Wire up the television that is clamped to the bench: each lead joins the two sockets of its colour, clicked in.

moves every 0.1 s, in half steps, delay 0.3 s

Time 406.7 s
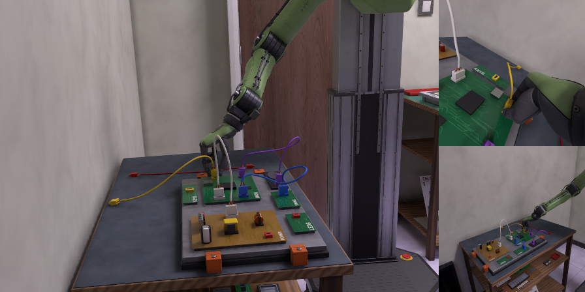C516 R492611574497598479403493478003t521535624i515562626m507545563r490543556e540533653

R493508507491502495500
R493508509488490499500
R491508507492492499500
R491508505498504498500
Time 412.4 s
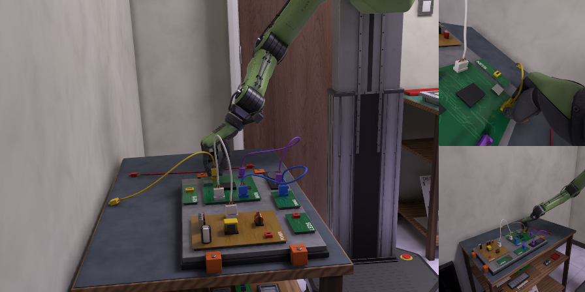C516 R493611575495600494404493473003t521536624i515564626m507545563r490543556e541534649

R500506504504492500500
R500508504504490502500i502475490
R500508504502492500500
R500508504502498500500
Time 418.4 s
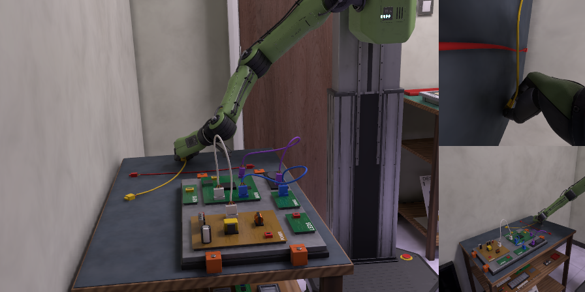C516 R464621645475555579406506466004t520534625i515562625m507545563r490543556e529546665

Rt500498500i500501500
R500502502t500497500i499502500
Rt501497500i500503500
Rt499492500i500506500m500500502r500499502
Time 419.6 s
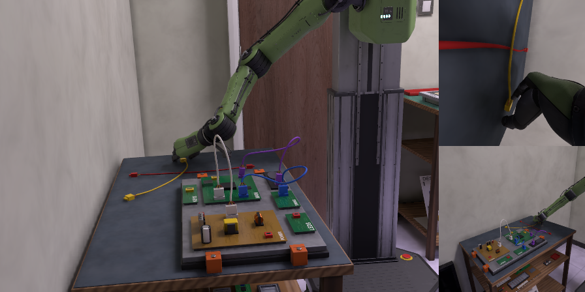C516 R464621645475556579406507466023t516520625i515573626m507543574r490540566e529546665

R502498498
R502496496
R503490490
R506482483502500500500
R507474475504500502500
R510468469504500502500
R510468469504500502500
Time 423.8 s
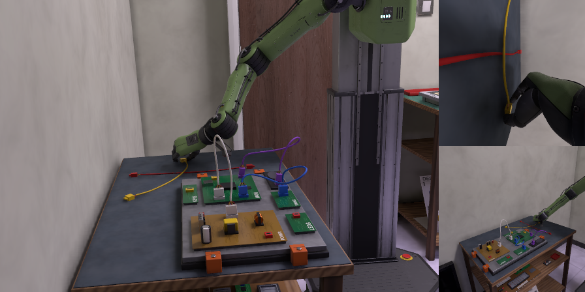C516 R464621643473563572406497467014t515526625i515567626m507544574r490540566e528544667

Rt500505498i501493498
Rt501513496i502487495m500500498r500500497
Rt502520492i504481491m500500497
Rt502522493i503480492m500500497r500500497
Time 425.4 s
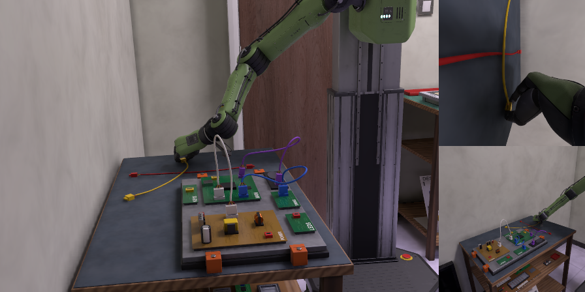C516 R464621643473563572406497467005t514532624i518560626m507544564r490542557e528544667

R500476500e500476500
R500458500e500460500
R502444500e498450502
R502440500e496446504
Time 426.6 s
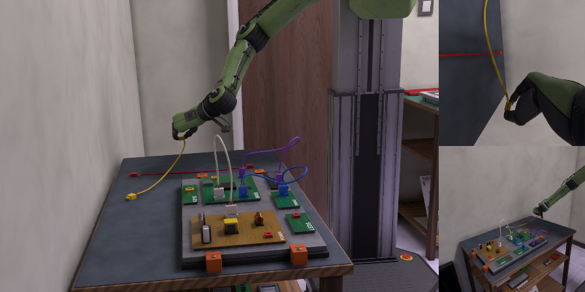C516 R464601643473563572406497467006t516532624i518560626m507545563r490543556e528524667

hold
R498494500493510505500t504523492i502477490
R494490499486522513500t504525491i502475489
R490486501477538522500t504525490
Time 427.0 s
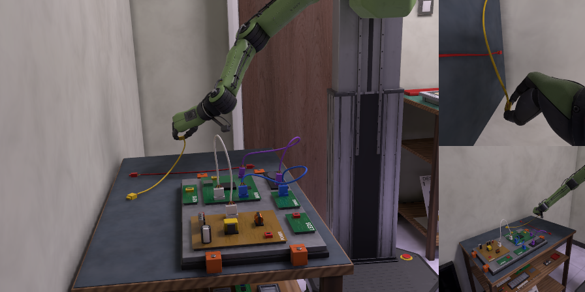C516 R464601643473563572406497467006t516532624i518560626m507545562r490543556e528524667

R488482501468550531500i502475488
R490478499464558536500t504525490
R494478495463558538500
R501478490463556540500i505476489
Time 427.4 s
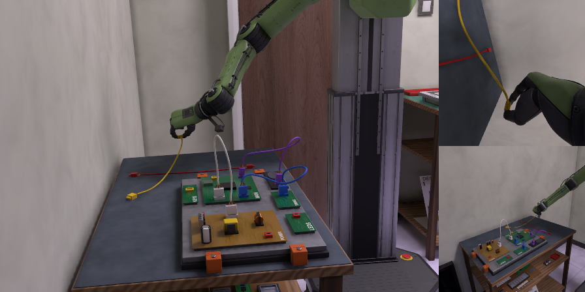C516 R462599643480571568402480492005t517532624i518560626m507545562r490543556e529525663

R506478483463554542500
R512480469461552542500
R519484456457548543500t500525490
R529488437453542545500
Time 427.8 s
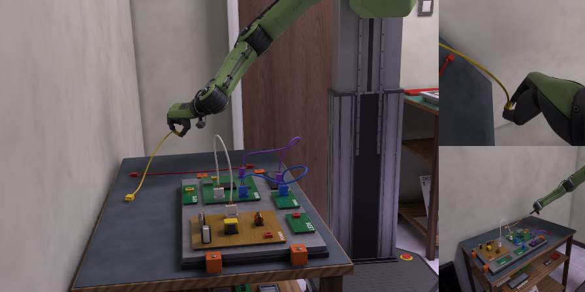C516 R462595640483582554418458538005t520532624i516559625m507545562r490543556e530527654

R541492420449534542500
R549496407447522536500
R558500402446512530500
R562500402447500522500t499524490i505475489
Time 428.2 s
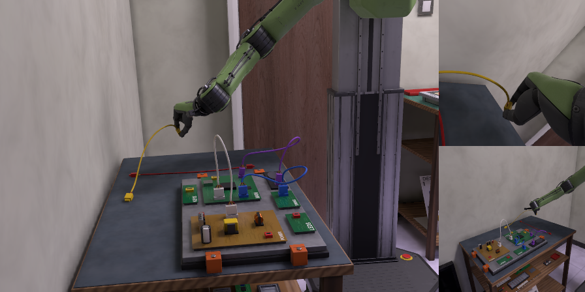C516 R466593629472589536445455571005t519532624i516559625m507545562r490543556e532528649

R565500405450488514500
R565500405455474505500
R563502407460460497500
R553502409469444492500
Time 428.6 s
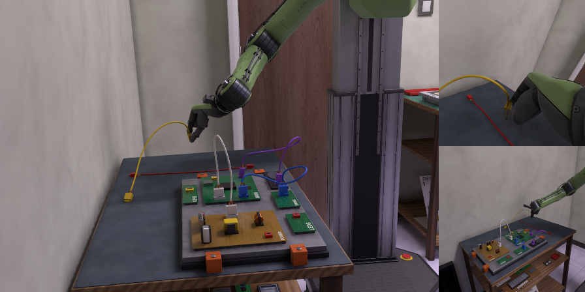C516 R477593608456590504457475587005t518532624i516559625m507545562r490543556e535531647

R542502416479432492500
R529500427491424495500
R519502440500420498500
R507502455511422505500
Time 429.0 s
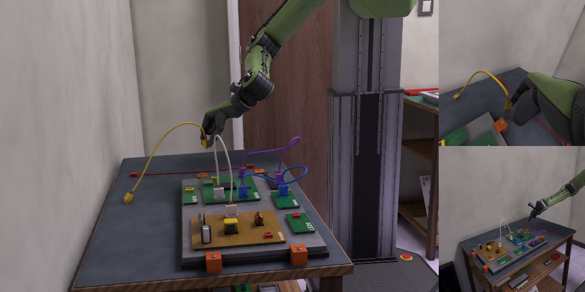C516 R489593588463587467431498572005t517532624i516559625m507545562r490543556e536533654

R500504466519426510500
R496502479517442512500
R497500490513462510500t500524491
R498498496507482505500
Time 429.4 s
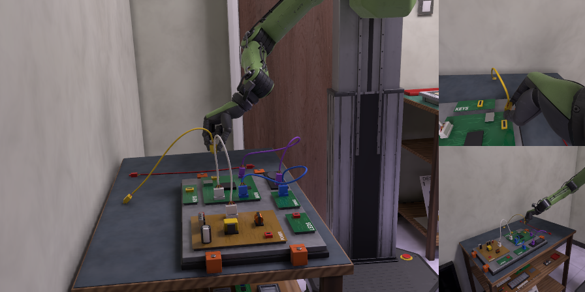C516 R493593575487589456402495520005t517532624i516559625m507545562r490543556e531528661

R500500498502494502500
R500500500
hold
hold
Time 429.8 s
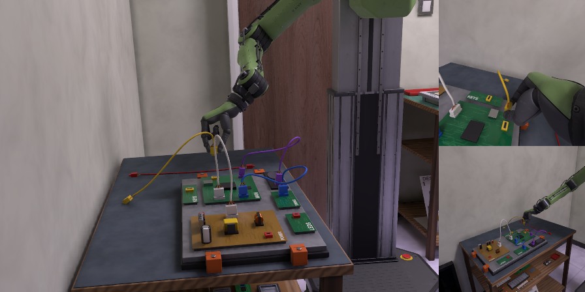C516 R493593573491591460400491501006t517532624i516559625m507545562r490543556e530527662

hold
R500504500
R500518500e500518500
R502534500e500536502
R502548500e500548502
R500548500t500524491e500548500
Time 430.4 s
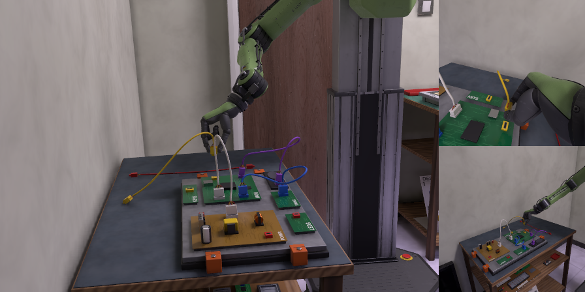C516 R493594573491591460400491502006t516532624i516559625m507545562r490543556e530528662

R500542500e500542500
R502528500e500528500
hold
hold
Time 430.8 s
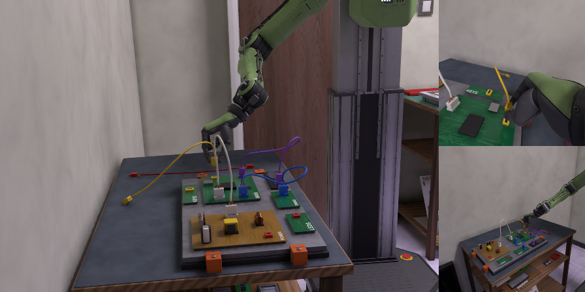C516 R492604574491591460400491502006t516532624i516559625m507545562r490543556e530538662

hold
hold
hold
R500500500
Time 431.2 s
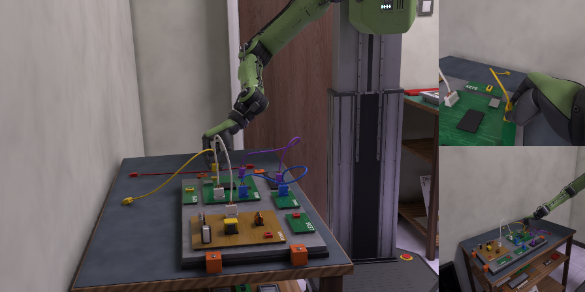C516 R493606574491591460400491502006t514532624i516559625m507545562r490543556e530539662

hold
R500504498498500498500t503522492i504477490
R498508498494498497500t503521493i504478491
R498510498494498497500t503520493
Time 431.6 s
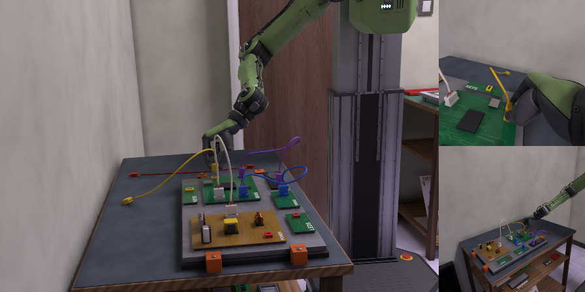C516 R493606574491591460400491502005t514532624i516559625m507545562r490543556e530539662

R498510498498498498500t505519494i499479491
R500510498
R500506500t506519494i500480492
R500502498i502481492
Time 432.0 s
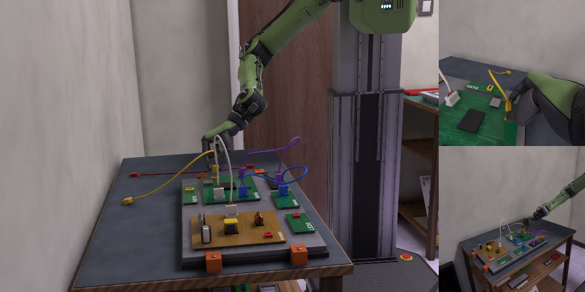C516 R492608573493590457400492501005t512532624i520559626m507545562r490543556e530540662

R500502496
R502502496500500500500
R504502500
R502500504502500500500
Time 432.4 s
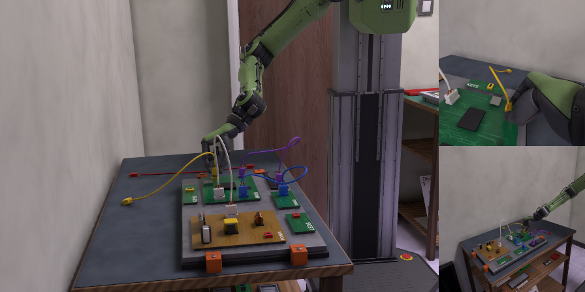C516 R492609573493590457400493501006t516531624i516559625m507545562r490543556e531541661

R499500506
R498500504500500500500
R498502500
R498502496
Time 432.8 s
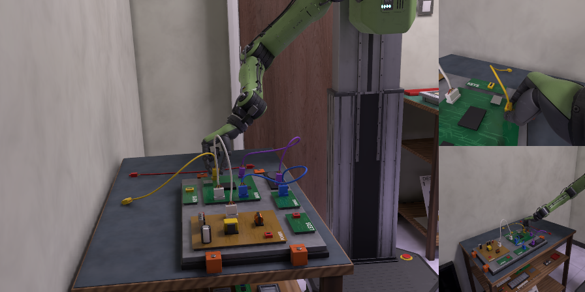C516 R493609573493590458400493501006t516531624i516559625m507545562r490543556e531541662

R501502494
R502502496
R504502498
R504502500
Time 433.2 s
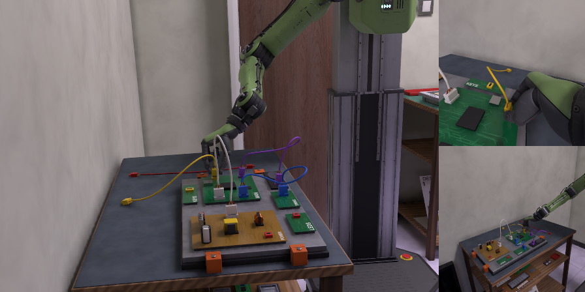C516 R492609573493590458400493501006t516531624i516559625m507545562r490543556e531541661

R500502502
R496502502500496500500
R494504499500488502500
R494504497498482502500t501519494i503481493
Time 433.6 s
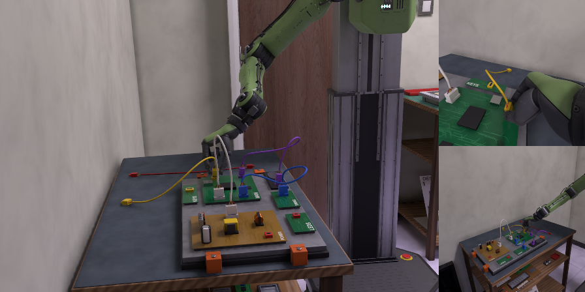C516 R493610573494590458400493501006t516531624i516559625m507545562r490543556e531541662

R496504498498480502500
R498504500
R504504500502504500500
R506504501506520499500
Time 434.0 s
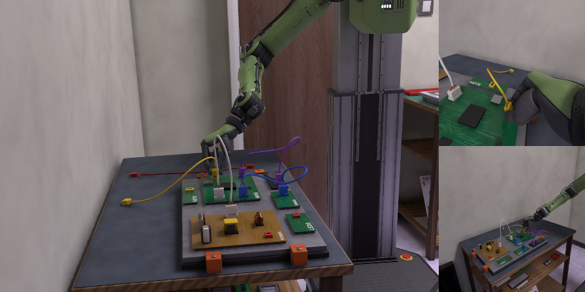C516 R493610573496590456401492492006t516531624i516559625m507545562r490543556e530539663

R504504498508530497500
R502504500506530497500
R498506502504520498500
R494506503502502500500
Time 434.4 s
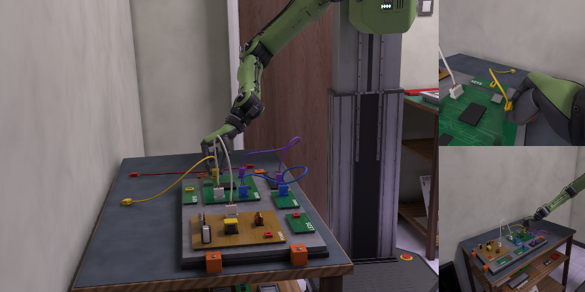C516 R493610573495591458400492495006t516532624i515560626m507545562r490543556e531540662

R491506505498484502500
R491506507496472504500
R495508507498468504500
R497508506500480502500
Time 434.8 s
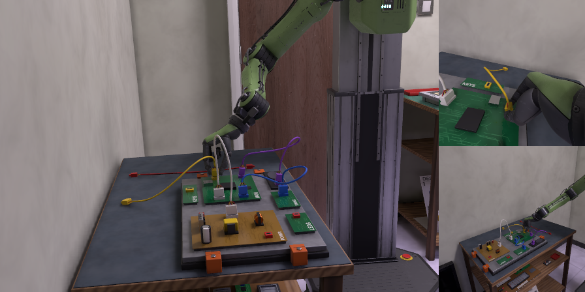C516 R493610573491592461400493507006t516532624i515560626m507545562r490543556e533543659

R500506504502500500500
R500506502504512498500
R500506500504510498500
Rt499518494i504480492
